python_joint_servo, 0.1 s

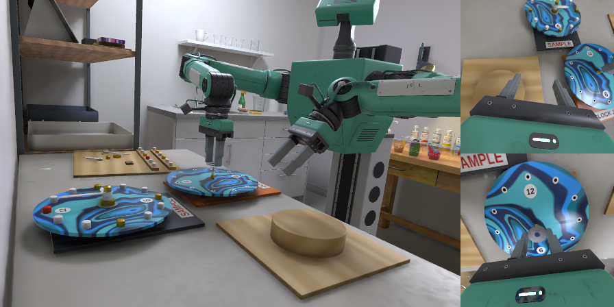R joints 97 16 -101 98 -84 80 -105, 541 14 92, 0 0 -100, 9 -100 0, 39. L joints 98 74 -103 139 51 -60 61, 508 270 139, 64 -17 -75, -26 -97 0, 70. Torso joints 556. Base. Camera 962 800 292, -51 -84 -19, -86 50 8
right.servo_j([1.697, 0.285, -1.760, 1.708, -1.471, 1.404, -1.826])
right.gripper.move(0.039)
left.servo_j([1.718, 1.298, -1.804, 2.433, 0.899, -1.052, 1.067])
left.gripper.move(0.070)
torso.move(0.556)
base.move(0.000, 0.000, 0.000)

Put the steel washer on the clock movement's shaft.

right.servo_j([1.696, 0.283, -1.762, 1.706, -1.473, 1.402, -1.826])
right.gripper.move(0.035)
